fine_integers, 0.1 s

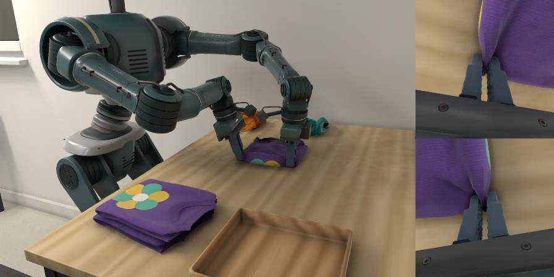R 386 44 821, 26 12 -96, 6 -99 -11, 8. L 535 52 821, -5 10 -99, -6 99 10, 8. Base. Camera 760 -880 1203, -44 84 -31, 89 45 -4
38569,4381,82100,-29964,-651,-4056,786,53479,5173,82144,1042,-30862,-1596,836,0,0,0

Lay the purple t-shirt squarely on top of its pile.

38535,4484,82300,-29980,-654,-3957,723,53491,5491,82156,1048,-30856,-1627,730,-14,-4,1
